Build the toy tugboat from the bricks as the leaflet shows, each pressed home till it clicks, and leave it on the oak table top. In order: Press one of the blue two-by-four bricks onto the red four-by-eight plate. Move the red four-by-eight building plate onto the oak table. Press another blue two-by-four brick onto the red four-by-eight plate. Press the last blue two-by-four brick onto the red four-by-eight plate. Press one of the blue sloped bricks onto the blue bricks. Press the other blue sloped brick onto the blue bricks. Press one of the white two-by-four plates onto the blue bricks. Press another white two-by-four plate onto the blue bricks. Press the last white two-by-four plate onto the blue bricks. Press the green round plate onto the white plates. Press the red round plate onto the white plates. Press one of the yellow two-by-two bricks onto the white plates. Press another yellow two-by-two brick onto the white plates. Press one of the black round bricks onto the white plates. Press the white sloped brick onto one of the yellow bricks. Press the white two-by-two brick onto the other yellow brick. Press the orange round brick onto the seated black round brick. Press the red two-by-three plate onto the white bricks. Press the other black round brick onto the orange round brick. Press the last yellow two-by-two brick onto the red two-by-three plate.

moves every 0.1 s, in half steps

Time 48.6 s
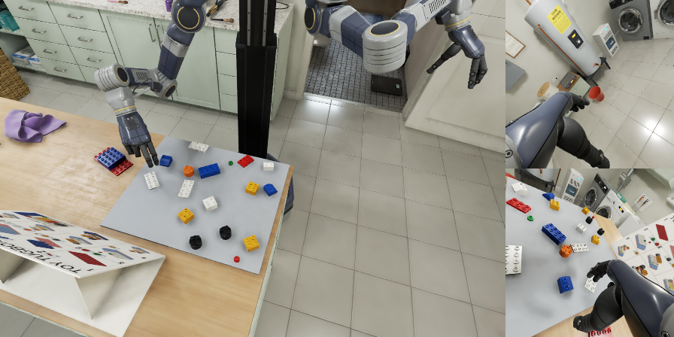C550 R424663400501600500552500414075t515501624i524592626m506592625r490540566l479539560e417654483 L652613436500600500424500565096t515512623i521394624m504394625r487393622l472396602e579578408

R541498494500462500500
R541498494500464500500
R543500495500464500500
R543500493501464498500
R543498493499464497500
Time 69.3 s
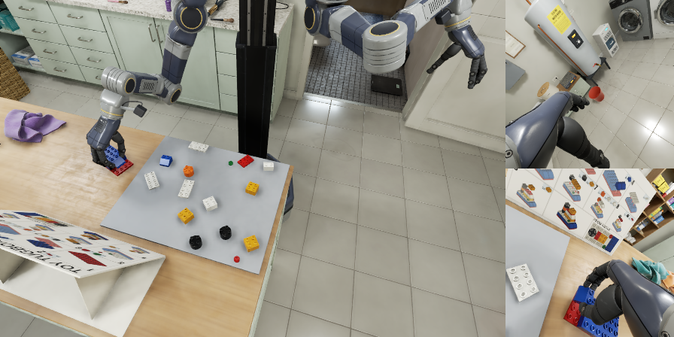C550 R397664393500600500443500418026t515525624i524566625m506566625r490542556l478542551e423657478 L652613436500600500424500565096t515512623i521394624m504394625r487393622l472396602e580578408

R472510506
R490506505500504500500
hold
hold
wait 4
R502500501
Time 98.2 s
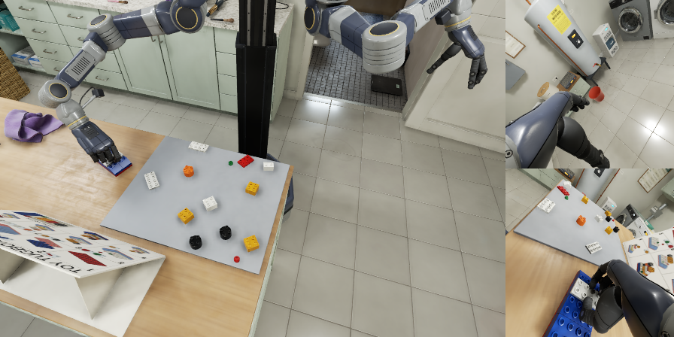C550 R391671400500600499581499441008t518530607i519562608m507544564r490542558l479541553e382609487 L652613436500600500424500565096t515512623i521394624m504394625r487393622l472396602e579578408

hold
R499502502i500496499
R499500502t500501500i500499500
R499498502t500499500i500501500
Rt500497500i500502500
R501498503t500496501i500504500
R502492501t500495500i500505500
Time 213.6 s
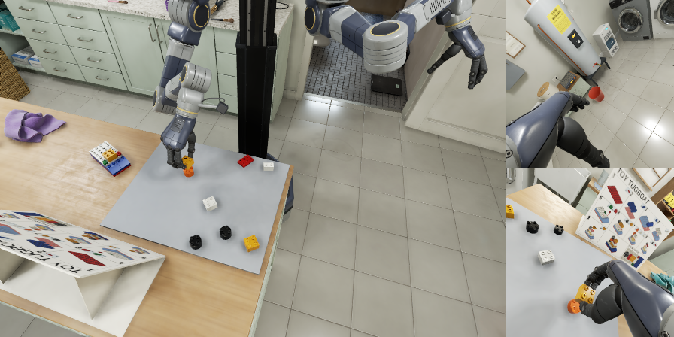C550 R452657388500600500449500414026t515527624i523568625m506568625r490542556l478542551e428655459 L653613436500600500424500565096t515512623i521394624m504394625r487393622l472396602e580578408

R398500532500508500500e488514564
R399500530500506500500e497514557
R399500530499506502500e500512549
R399500530499506502500e501508543
R399498530500508500500e500504534
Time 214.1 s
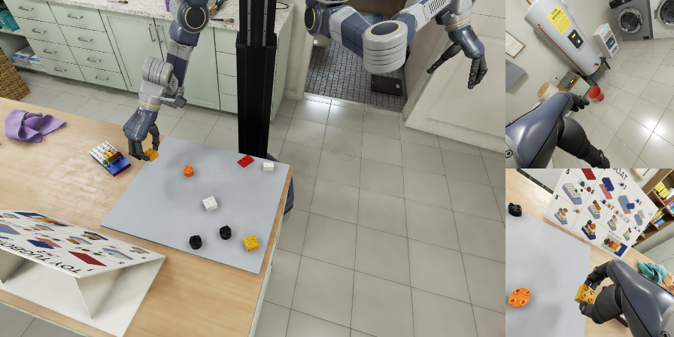C550 R424657396500600500444500417026t515527624i523568625m506568625r490542556l478542551e427658474 L652613436500600500424500565096t515512623i521394624m504394625r487393622l472396602e580578408

R398498532500508500500e496500528
R398500532500506500500
R397500529499506502500
R403500529499506502500
R412500528500506500500
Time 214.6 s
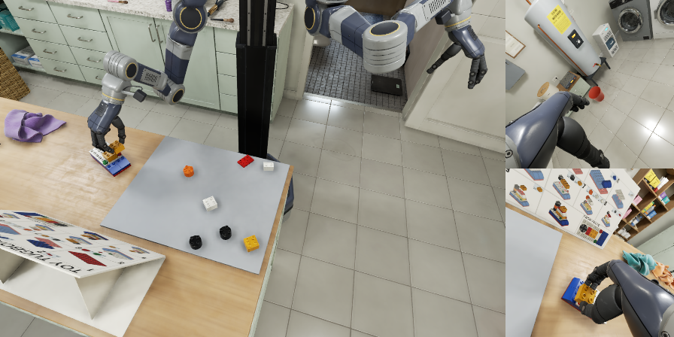C550 R396657404500600500439500421026t515527624i523568625m506568625r490542556l478542551e425658480 L652613436500600500424500565096t515512623i521394624m504394625r487393622l472396602e580578408

R427502521500506500500
R447506516e486492509
R468508511e492496510
R487504506499502502500
hold
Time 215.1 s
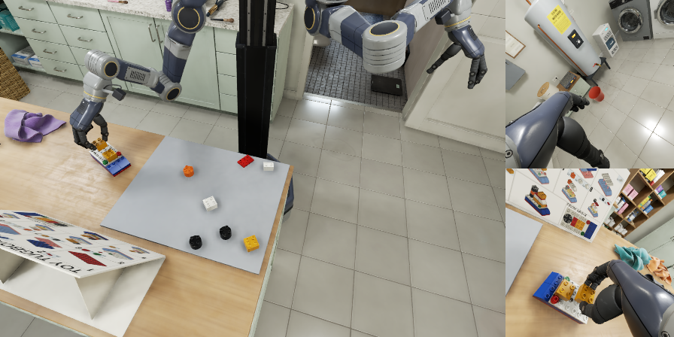C550 R383658407500600500436500423026t515527624i523568625m506568625r490542556l478542551e422657483 L652613436500600500424500565096t515512623i521394624m504394625r487393622l472396602e579578408

hold
hold
hold
hold
R502498501
hold
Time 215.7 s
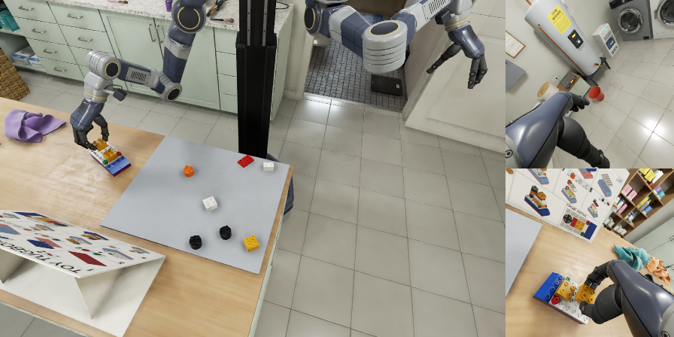C550 R383658407500600500436500423026t515527624i523568625m506568625r490542556l478542551e422657482 L652613436500600500424500565096t515512623i521394624m504394625r487393622l472396602e579578408

hold
R501500503
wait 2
R501502503
R503504503498502499500
R503510503
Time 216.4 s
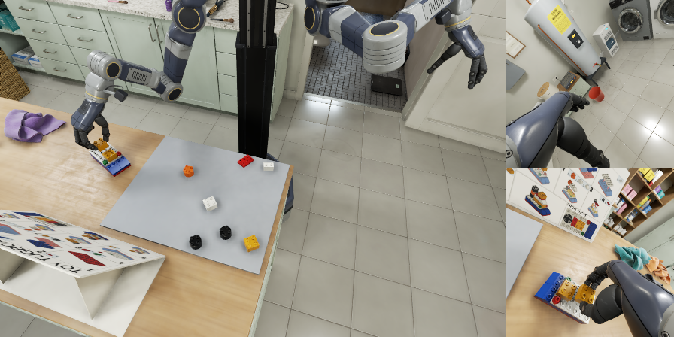C550 R384659407500600499436499423026t515527624i523568625m506568625r490542556l478542551e423657483 L652613436500600500424500565096t515512623i521394624m504394625r487393622l472396602e579578408

R503516503
R501518503
R499516502
R499512502
R502508501
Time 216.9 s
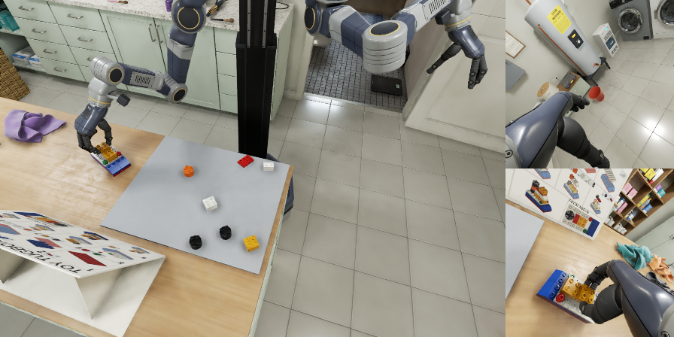C550 R384663407500600499435499424026t515527624i523568625m506568625r490542556l478542551e427659484 L652613436500600500424500565096t515512623i521394624m504394625r487393622l472396602e579578408

R502504501
R500502500
R499504502
hold
R501504503
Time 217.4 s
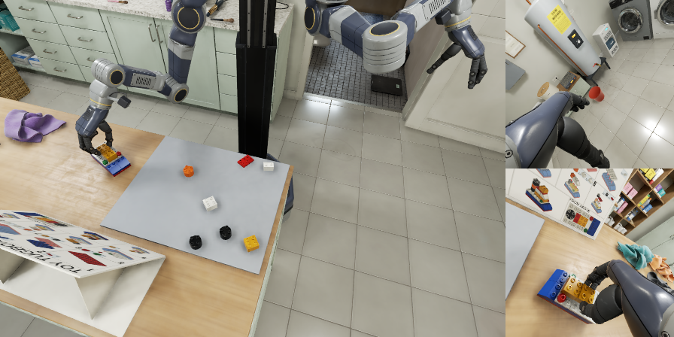C550 R384664407500600499435499424026t515527624i523568625m506568625r490542556l478542551e428659484 L652613436500600500424500565096t515512623i521394624m504394625r487393622l472396602e579578408

R501506503
R499510502
R499518502500500500500
R499524502
R499526502
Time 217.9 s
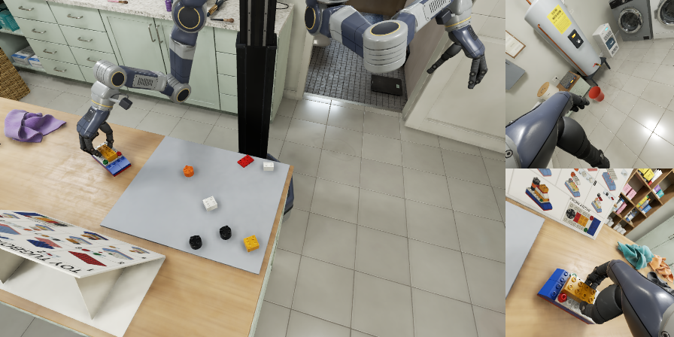C550 R384666407499600498435498424026t515527624i523568625m506568625r490542556l478542551e430660484 L653614436500600499424500565096t515512623i521394624m504394625r487393622l472396602e579578408

R499524502
R499522502
R499516502
R499510502
R499508502
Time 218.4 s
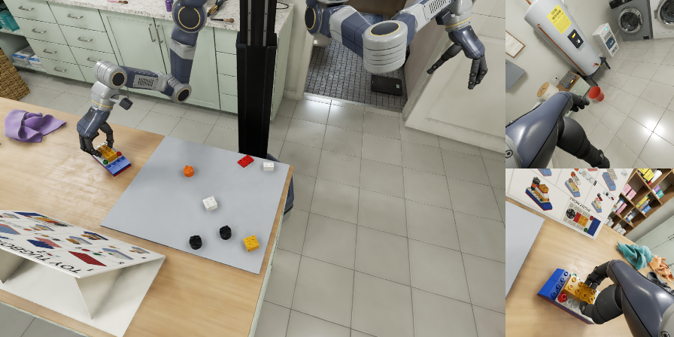C550 R384666407499600498435498424026t515527624i523568625m506568625r490542556l478542551e430660484 L653614436500600500424500565096t515512623i521394624m504394625r487393622l472396602e579578408

hold
hold
R499504502t501513497i500494499m500494498
R499500502t500499500i500499500m500499500
Rt500498500i500501500m500501500
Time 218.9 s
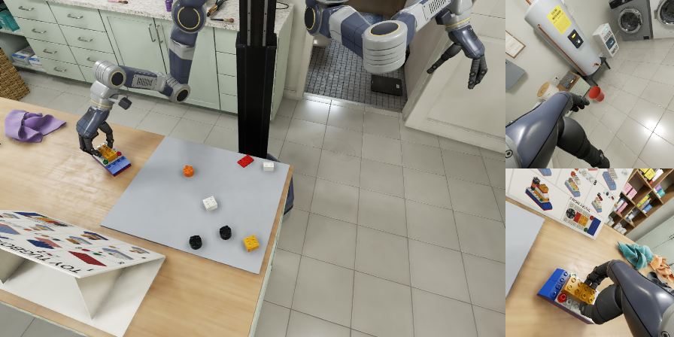C550 R384665407500600499435499424029t515525624i524568625m507569625r490542556l478542551e429660484 L652613436500600500424500565096t515512623i521394624m504394625r487393622l472396602e579578408

Rt500498500i500503500m500503500
R501498503t500497500i500504500m500504500
R501492503t500493500i500506500m500506500r500499502l500499501
R499472502t500494500i500504500r500497503l501497503
R506456496r500499506l501498505
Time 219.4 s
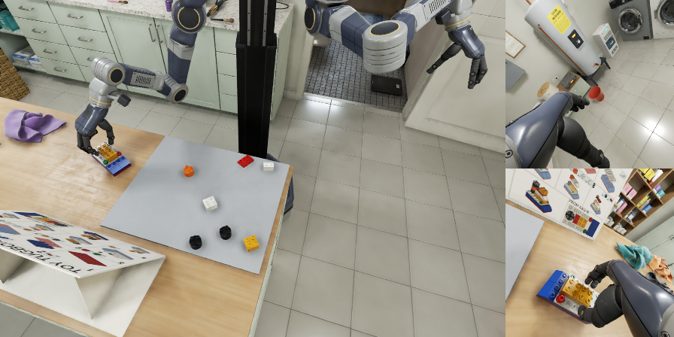C550 R384661407500600499435499424042t514518624i524575625m507575625r490540558l478539553e427659483 L652613436500600500424500565096t515512623i521394624m504394625r487393622l472396602e580578408

R530462473498494499500i500501500r500500504e461484485
R554478448500486500500r500500503l500500502e468484477
R569490437500484500500r500500502l500500502e476486467
R576496431500484500500r500500502
R576500431500482500500r500500502l500500502
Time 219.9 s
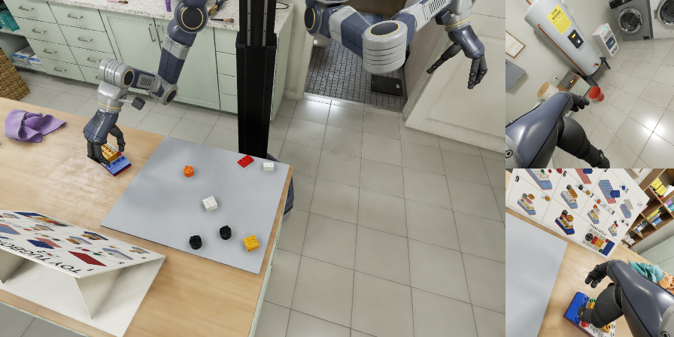C550 R401657391500600499446499416043t514518624i524575625m507576625r490540563l478539557e419655476 L652613436500600500424500565096t515512623i521394624m504394625r487393622l472396602e579578408

R576500431500482500500r500500502l500500502
R576500431500482500500r500500502
R576498431498482499500l501500502
R576498431498484499500
R575498432500484500500e491472439
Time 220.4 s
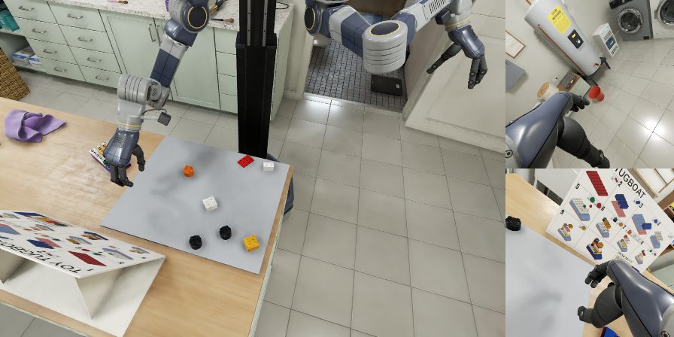C550 R423657371500600500460500408043t514518624i524575625m507576625r490540566l479539560e417650461 L652613436500600500424500565096t515512623i521394624m504394625r487393622l472396602e580578408

R575498432500482500500e496470438
R574500430498482499500e505470438
R576500431498484499500
R575498432500484500500
R576498431500482500500
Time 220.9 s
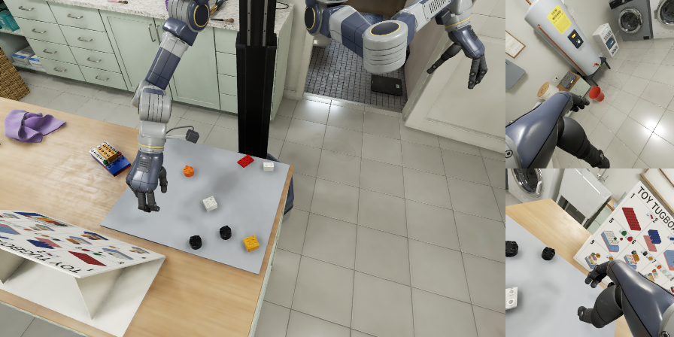C550 R444657352500600501476501403043t514518624i524575625m507576625r490540566l479539560e419641443 L652613436500600500424500565096t515512623i521394624m504394625r487393622l472396602e580578408

R574498430498482499500
R573498432498484499500
R573500434498484499500
R564512439498484499500
R554524450498486499500e533474464
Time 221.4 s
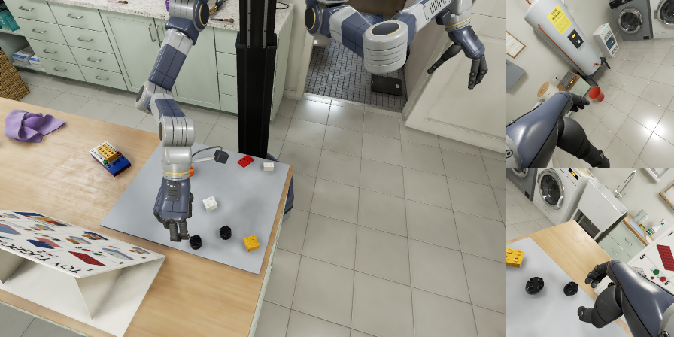C550 R464659333500600501491501400043t514518624i524575625m507576625r490540566l479539560e429632427 L653613436500600500424500565096t515512623i521394624m504394625r487393622l472396602e580578408

R533534470
R511538487498498499500
R498526499
R497508503
hold
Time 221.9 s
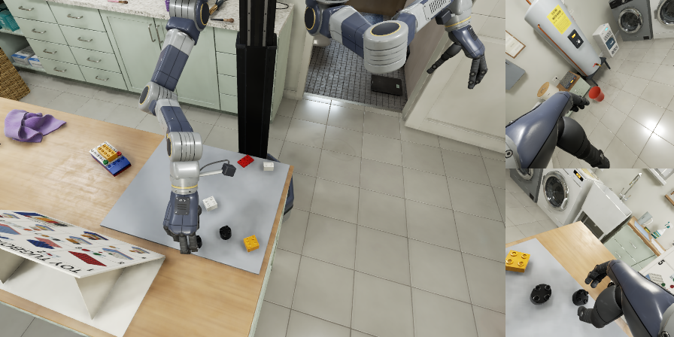C550 R467666330500600500494500400043t514518624i524575625m507576625r490540566l479539560e433631425 L652613436500600500424500565096t515512623i521394624m504394625r487393622l472396602e580578408

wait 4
R497498503
hold
hold
hold
R497508501
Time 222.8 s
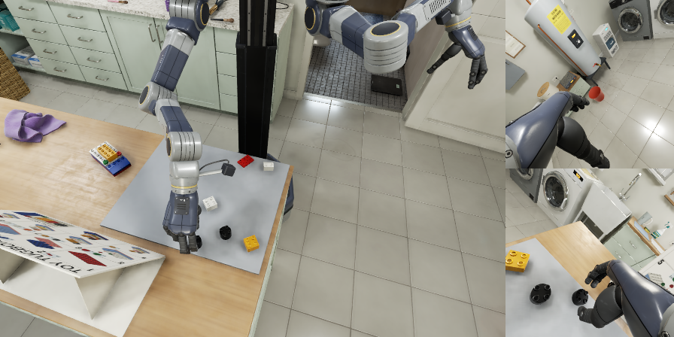C550 R467665330500600500494500400043t514518624i524575625m507576625r490540566l479539560e432631425 L653613436500600500424500565096t515512623i521394624m504394625r487393622l472396602e580578408

R497518501
R499522502
R499520502
R499514504
R499508502
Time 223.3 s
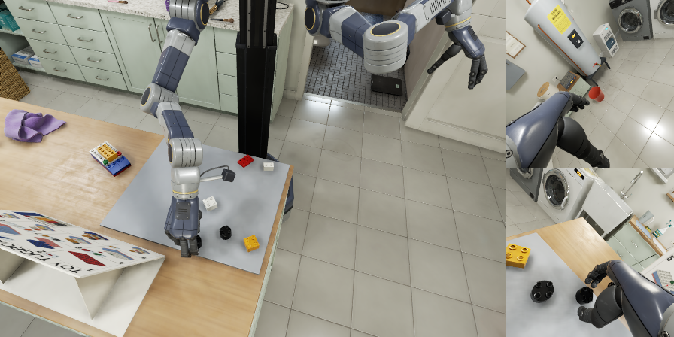C550 R467671330500600500494500400043t514518624i524575625m507576625r490540566l479539560e433633426 L653613436500600500424500565096t515512623i521394624m504394625r487393622l472396602e580578408

hold
hold
hold
Rt501505500i500495500m500495500
hold
Rt500505500i500495500m500495500
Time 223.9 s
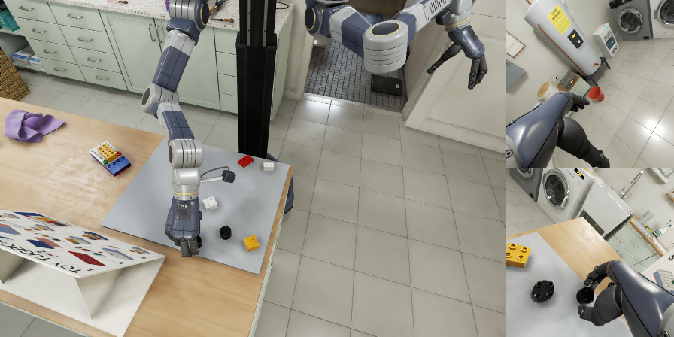C550 R467671330500600500494500400035t515522624i524571625m507571625r490540566l479539560e433633426 L653613436500600500424500565096t515512623i521394624m504394625r487393622l472396602e580578408

Rt500504500i500495500m500495500
Rt500504500i500495500m500496500
Rt500504500i500495500m500495500
Rt500499500i500498500m500495500
Rt500501500m499500500
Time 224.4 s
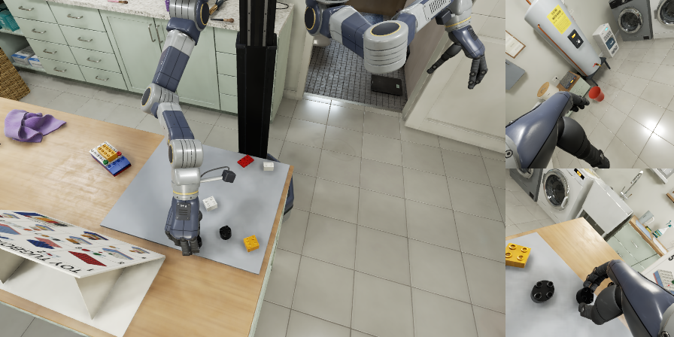C550 R467671330500600500494500400028t515523625i524566626m507566626r490540566l479539560e433633426 L653613436500600500424500565096t515512623i521394624m504394625r487393622l472396602e580578408

Rt501511498i499496499m500497499r500500499l500500499
Rt502521494i499491497m500494497r500500497l500500497
Rt502525492i499488496m500490496
Rr500500497l501500497
R499486504t502523493i498486496m499488495r500500497l501501497
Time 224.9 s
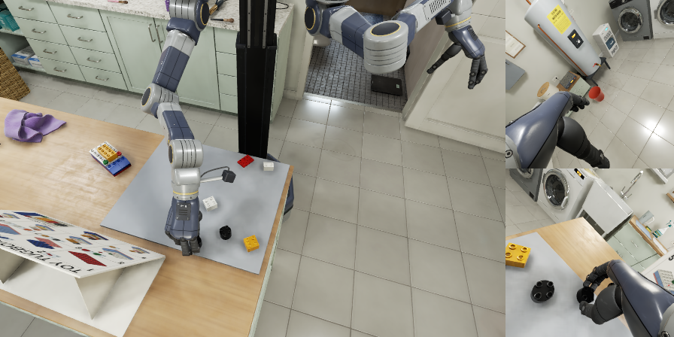C550 R467671330500600500493500400024t515527624i524566625m507566625r491540562l479539556e433633426 L653613436500600500424500565096t515512623i521394624m504394625r487393622l472396602e580578408

R499464504
R489444511500502500500r499500497l500500498
R474434524500506500500i498487496r499500497l500500498
R453446544500512500500e464500516
R436472561500518500500m500489496r500501498l500501498
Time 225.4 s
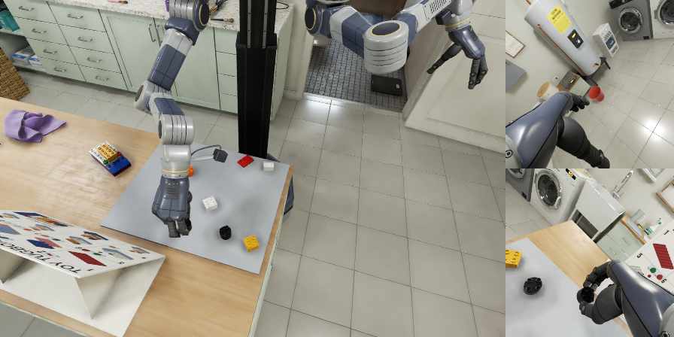C550 R460657337500600499487499401024t515527624i524565625m506566625r490540558l479540553e428632427 L653613436500600500424500565096t515512623i521394624m504394625r487393622l472396602e580578408

R426492570502522501500
R423498573503522499500
R423500573501522498500r500501499l500501499
R423502573500522500500
R423502571502522501500e476526557
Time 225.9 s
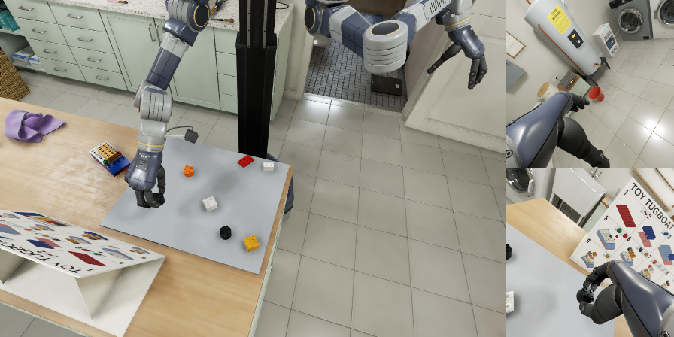C550 R439657356500600499467499406024t515527624i524565625m507566625r490541557l478542551e419642443 L652613436500600500424500565096t515512623i521394624m504394625r487393622l472396602e580578408

R423500571502522501500t503524492r500502499
R423500573502522501500
R425502574502522501500
R425500572502522501500
R425500572502522501500
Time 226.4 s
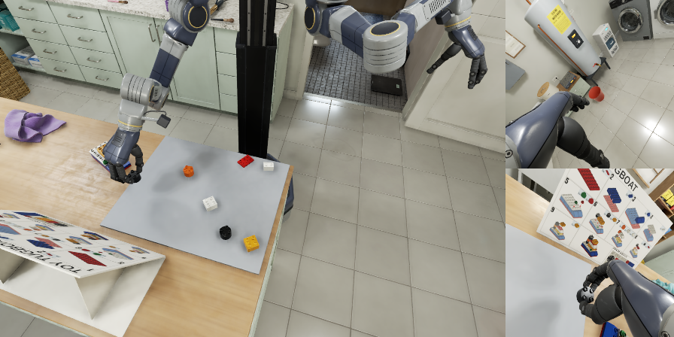C550 R418657375500600499448500415024t515527624i524566625m507566625r490543556l478542551e417650459 L652613436500600500424500565096t515512623i521394624m504394625r487393622l472396602e580578408

R423500573502522501500e499518553
R423500571500522500500
R425500572501522498500
R425500572503522499500
R425500572502522501500
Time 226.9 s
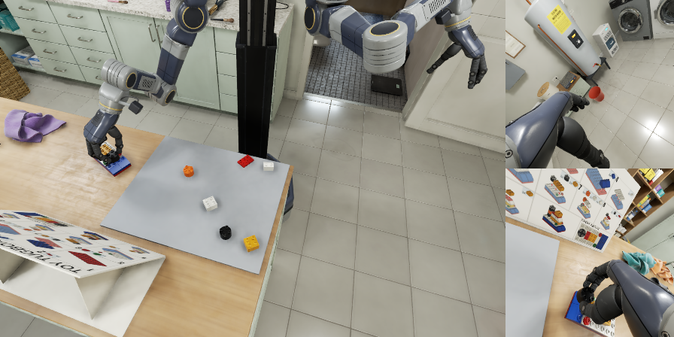C550 R397657395501600500431501428024t515527624i524566625m507566625r490543556l478542551e419655473 L652613436500600500424500565096t515512623i521394624m504394625r487393622l472396602e580578408

R425500572500522500500
R429500567500520500500e505504532
R435498563502518501500e500502528
R446502550502514501500e503502520
R462508537500512500500e508504514
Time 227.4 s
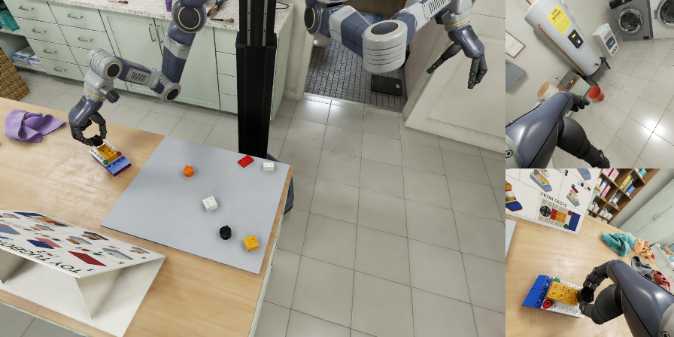C550 R379657411501600500420501440024t515527624i524566625m507566625r490543556l478542551e421656481 L652613436500600500424500565096t515512623i521394624m504394625r487393622l472396602e580578408

R478508524
R492504510
hold
hold
R499498502
hold
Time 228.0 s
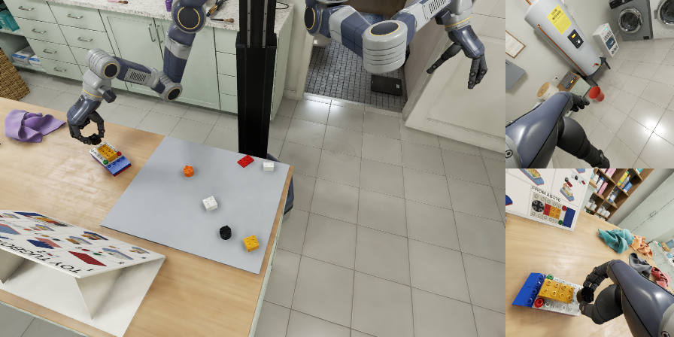C550 R377658412501600500419501442024t515527624i524566625m507566625r490543556l478542551e422657483 L652613436500600500424500565096t515512623i521394624m504394625r487393622l472396602e579578408

R501500503499504502500t504523493i497487496
R502504501499506502500
R503508499499506502500
R502514501
R501516503
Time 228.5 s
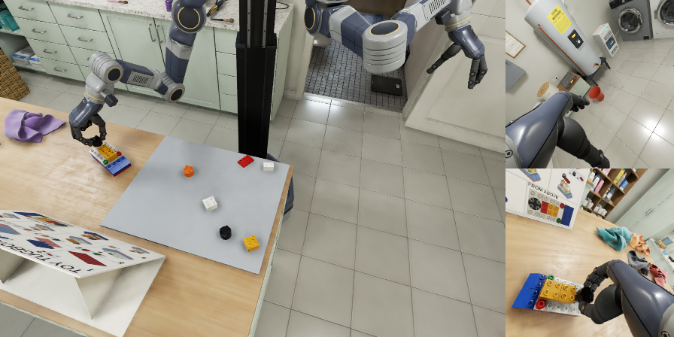C550 R378661412499600500416499445024t516526624i523566625m507565625r490543556l478542551e424658483 L652613436500600500424500565096t515512623i521394624m504394625r487393622l472396602e579578408

R499516502
R500514500
R502510501
R502506501
Rt501524492
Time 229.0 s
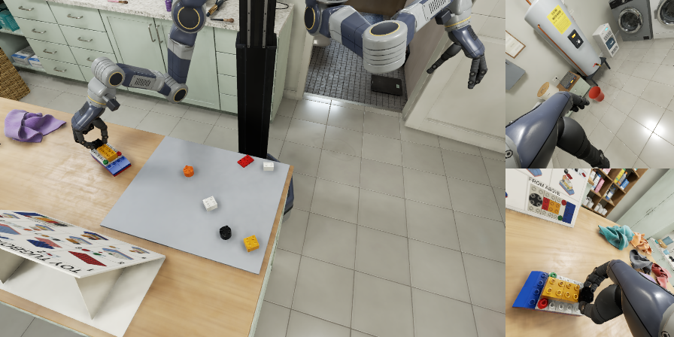C550 R378664412499600500416499445024t516526624i523566625m507565625r490543556l478542551e427659483 L652613436500600500424500565096t515512623i521394624m504394625r487393622l472396602e579578408

R501502503
R501504503
R499504502
R499504502
R499508502
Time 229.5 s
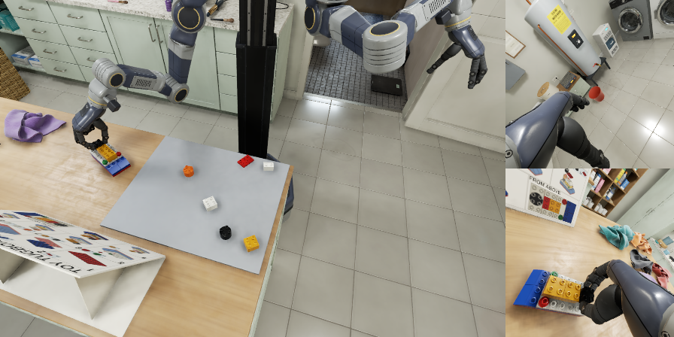C550 R378665412499600499416499445024t515527624i523566625m507565625r490543556l478542551e428659484 L652613436500600500424500565096t515512623i521394624m504394625r487393622l472396602e579578408

R499514502
R499520502
R499526502
R499524502
R499524502
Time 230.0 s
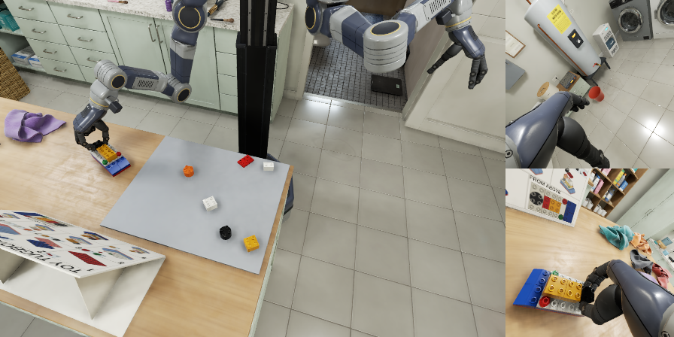C550 R378666412498600498417498445024t515527624i523565625m506565625r490543556l478542551e430660484 L653614436500600499424500565096t515512623i521394624m504394625r487393622l472396602e579578408

R499520502
R499512502
R499508502
hold
hold
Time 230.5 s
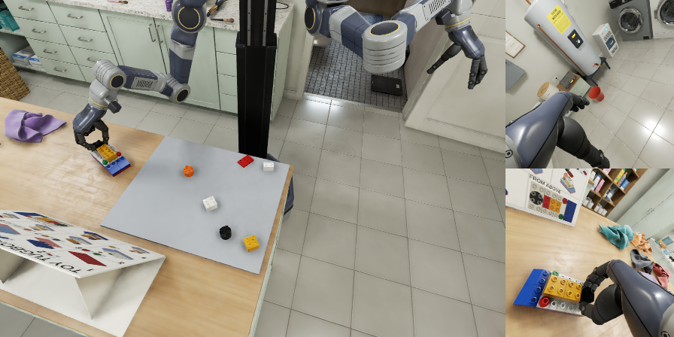C550 R378666412499600499416499445024t515526624i523565625m506565625r490543556l478542551e429660484 L653614436500600500424500565096t515512623i521394624m504394625r487393622l472396602e579578408

R499504502t502518495i499491498m499492497
R499500502t500506499i500497499m500497499
R499500502t500499500i500501500m500501500
Rt500498500i500502500m501502500
R501498503t500497500i500503500m500503500
R501492503t500496500i500504500m500504500
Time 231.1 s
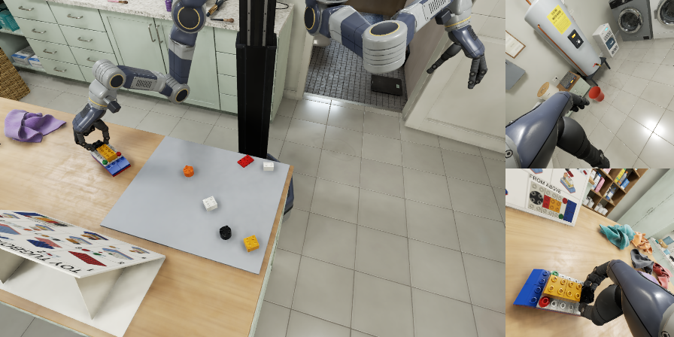C550 R378665412500600500416499445030t515524624i524568625m507568625r490543556l478542551e429660484 L652613436500600500424500565096t515512623i521394624m504394625r487393622l472396602e579578408

R501470503t500493500i500508500m500509500r500498504l500499501
R506452500500496500500i500507500l501498505e462484494
R529462498500484500500i500505500r500498507l500499504e477490500
R553480497500472500500r500500504l500499503
R566492495500464500500r500500504l500500502
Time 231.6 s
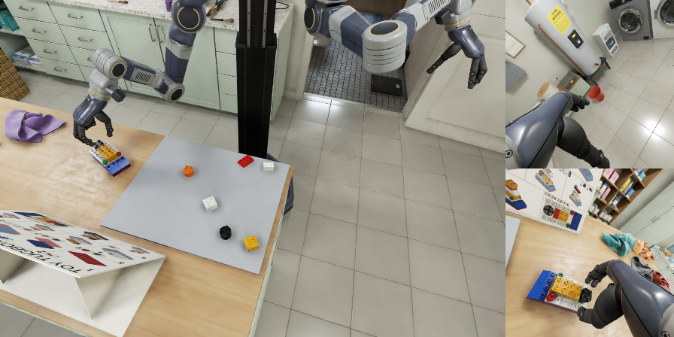C550 R384657411499600500423499436045t515517624i524576625m507577625r490541562l478540555e425658483 L652613436500600500424500565096t515512623i521394624m504394625r487393622l472396602e579578408

R571498495500462500500
R571500493501462498500l500500502
R569500492501464498500r500500502
R569500494500464500500l500500502
R569500494500462500500r500499501
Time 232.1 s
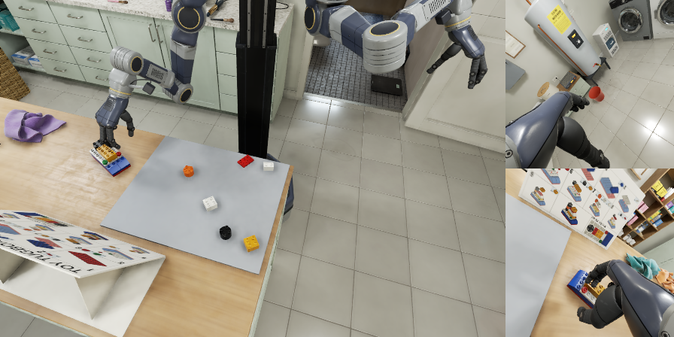C550 R404657409499600500451499413045t515517624i524577625m507577625r490541566l478540558e433661484 L652613436500600500424500565096t515512623i521394624m504394625r487393622l472396602e579578408

R571500495501462498500l501500501e513504505
R571500495501464498500l501499501e509502504
R569500494498464499500e510502502
R569500494498462499500e509502499
R569500494501462498500e504500495
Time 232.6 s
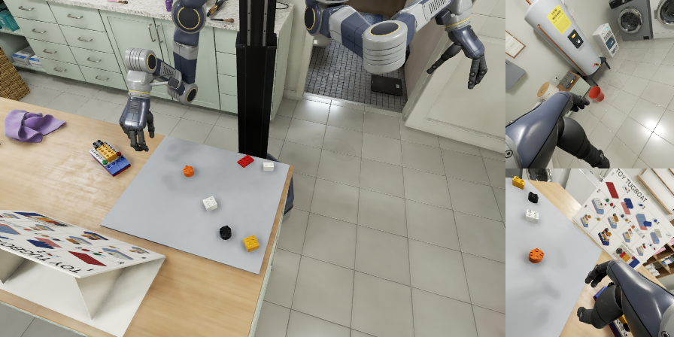C550 R424657407499600499485499401045t515517624i524577625m507577625r490540566l479539560e436662485 L652613436500600500424500565096t515512623i521394624m504394625r487393622l472396602e579578408

R569500494501464498500e500498494
R569498494500464500500
R569498494500462500500
R569500494501462498500
R569500494501464498500
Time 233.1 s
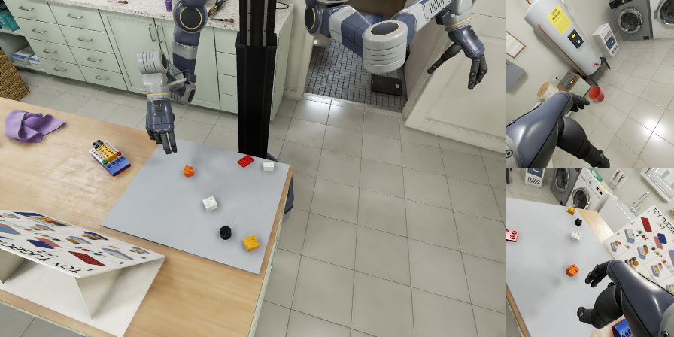C550 R443657405500600500520500402045t515517624i524577625m507577625r490540566l479539560e435661483 L652613436500600500424500565096t515512623i521394624m504394625r487393622l472396602e579578408

R571500495498464499500
R569500494498464499500
R569500494501462498500e466488472
R569500492501462498500e464484467
R569500494498464499500e471484463
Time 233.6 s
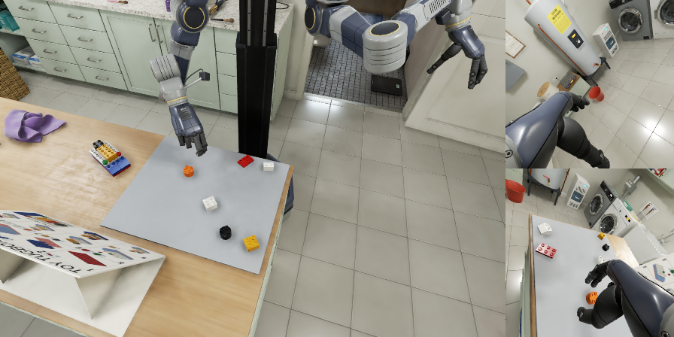C550 R463657403500600500553500415045t515517624i524577625m507577625r490540566l479539560e428659476 L653613436500600500424500565096t515512623i521394624m504394625r487393622l472396602e579578408

R569500494498464499500e476484457
R569498494501464498500
R569498494501464498500
R569498494498464499500
R569500494498462499500
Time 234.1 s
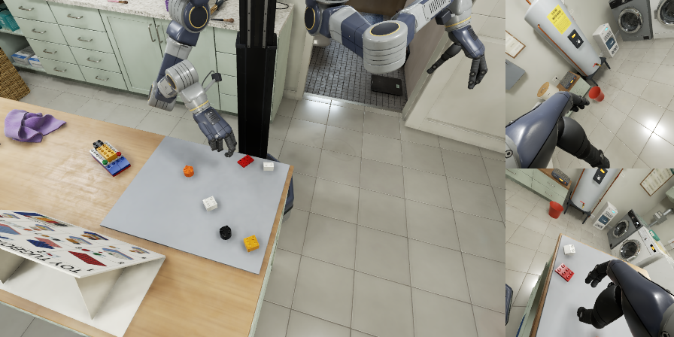C550 R482657401499600500579501439045t515517624i524577625m507577625r490540566l479539560e423654462 L652613436500600500424500565096t515512623i521394624m504394625r487393622l472396602e580578408

R569500494499462497500
R569498494501464498500
R569498494500464500500
R567500494498464499500
R567500494499464497500
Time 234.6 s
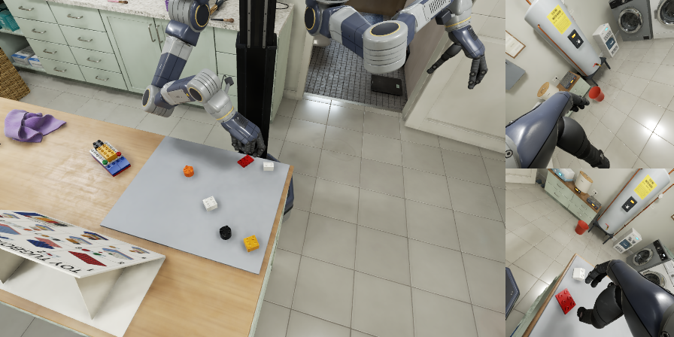C550 R502657399499600500596501471045t515517624i524577625m507577625r490540566l479539560e425647444 L653613436500600500424500565096t515512623i521394624m504394625r487393622l472396602e580578408

R569500494501464498500
R564510495500466500500e528472449
R553522495498470499500e526480465
R533534498499480497500e519498490
R515540501499492497500
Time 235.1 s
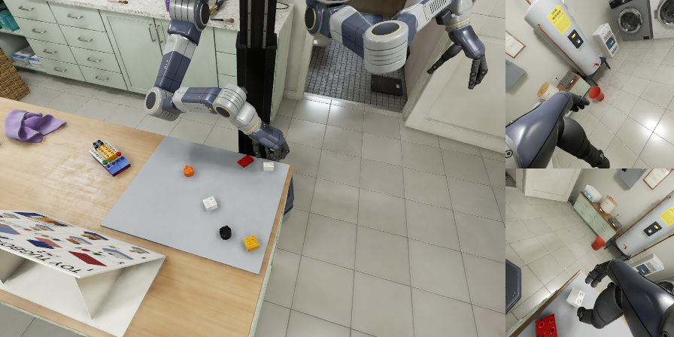C550 R518662398500600500600500500045t515517624i524577625m507577625r490540566l479539560e433641433 L653614436500600500424500565096t515512623i521394624m504394625r487393622l472396602e580578408

R503526503
R499508504500500500500
hold
hold
R497508501
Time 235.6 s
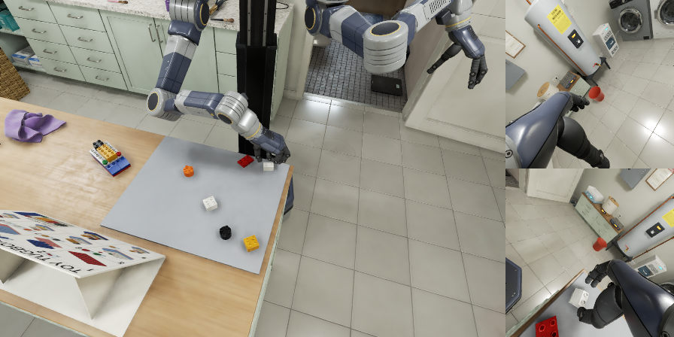C550 R518666398500600500600500501045t515517624i524577625m507577625r490540566l479539560e433642435 L653613436500600500424500565096t515512623i521394624m504394625r487393622l472396602e580578408

R497520503
R497524503
R497522503
R497516501
R499508502
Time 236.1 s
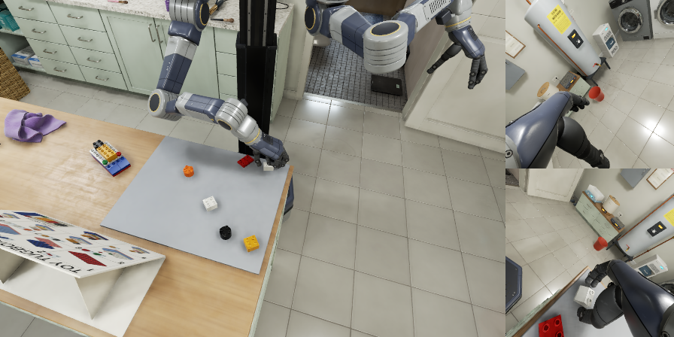C550 R518671398500600500600500500045t515517624i524577625m507577625r490540566l479539560e433645437 L653613436500600500424500565096t515512623i521394624m504394625r487393622l472396602e580578408

R499502502
hold
hold
Rt500505500i500495500m500495500
hold
Ri500495500
